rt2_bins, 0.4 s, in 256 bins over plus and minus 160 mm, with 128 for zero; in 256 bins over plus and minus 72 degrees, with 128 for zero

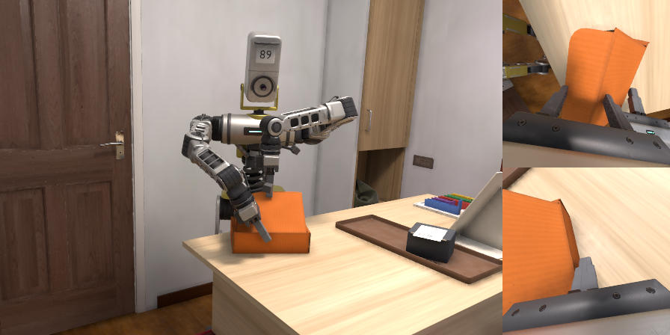R 601 14 60, -1 54 -84, 100 1 0, 0. L 454 24 164, 0 0 -100, 100 2 0, 66. Base. Camera 1758 -73 507, -98 3 -20, 2 100 4

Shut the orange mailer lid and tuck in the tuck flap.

0 121 131 128 128 128 132 255 132 126 124 128 125 133 103 128 128 128
